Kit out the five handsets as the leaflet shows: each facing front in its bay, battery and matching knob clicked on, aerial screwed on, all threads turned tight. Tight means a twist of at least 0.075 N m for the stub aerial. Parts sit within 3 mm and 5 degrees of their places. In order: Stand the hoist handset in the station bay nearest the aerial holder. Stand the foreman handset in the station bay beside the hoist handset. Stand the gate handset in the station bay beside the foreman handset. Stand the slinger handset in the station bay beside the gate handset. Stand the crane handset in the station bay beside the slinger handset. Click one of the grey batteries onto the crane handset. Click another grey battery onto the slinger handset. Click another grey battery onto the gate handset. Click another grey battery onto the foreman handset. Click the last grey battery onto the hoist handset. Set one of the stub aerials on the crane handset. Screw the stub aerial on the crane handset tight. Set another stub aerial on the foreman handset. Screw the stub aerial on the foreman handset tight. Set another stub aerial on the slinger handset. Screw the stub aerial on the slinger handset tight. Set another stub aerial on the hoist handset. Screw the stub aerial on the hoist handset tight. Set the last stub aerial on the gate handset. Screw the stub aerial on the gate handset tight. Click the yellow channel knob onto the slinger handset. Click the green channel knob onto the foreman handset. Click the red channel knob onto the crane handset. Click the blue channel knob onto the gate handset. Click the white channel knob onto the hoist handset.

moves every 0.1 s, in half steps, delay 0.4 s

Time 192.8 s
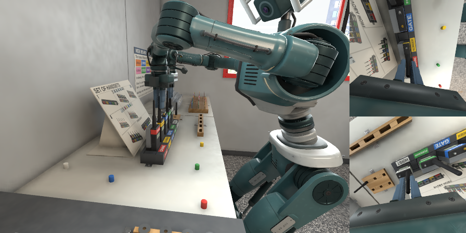C515 R496544501500600500478500402013e558497543 L485543434499600499587500450013e503482362

R500498500500496500500
hold
hold
R500500500500548500486 L500500500500548500486
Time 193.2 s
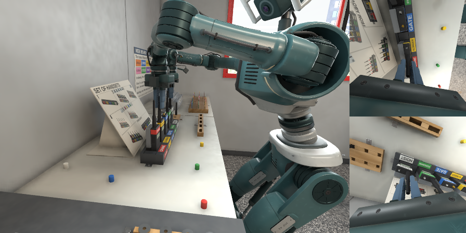C515 R496544501500600500541500409013e558497543 L485543434499600499587500450013e503481362

R500500500500594500500 L500500500500598500500e498510496
R500500500500608500500 L500500500502614499500
R500500500500610500500e500492500 L500500500500616500500e498510496
R500500500500612500500 L500500500500616500500
